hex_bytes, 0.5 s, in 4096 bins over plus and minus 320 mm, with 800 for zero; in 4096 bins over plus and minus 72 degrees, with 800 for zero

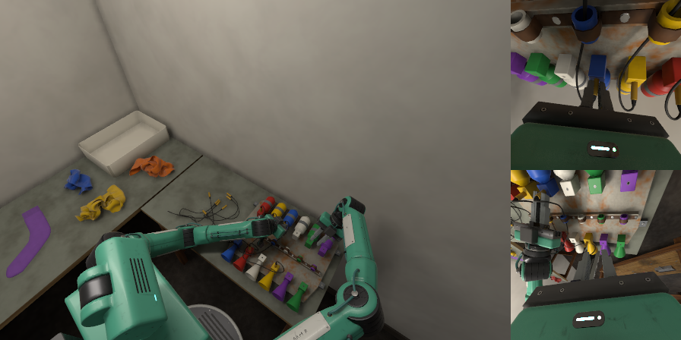R 264 951 447, -49 85 -20, 78 32 -54, 22. L 153 1079 586, 56 69 46, -64 0 77, 10. Base. Camera 1145, 1 76 66, 100 -1 0

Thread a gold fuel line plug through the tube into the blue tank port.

800800800800800800CCF7F28007F4800800800C93800800800
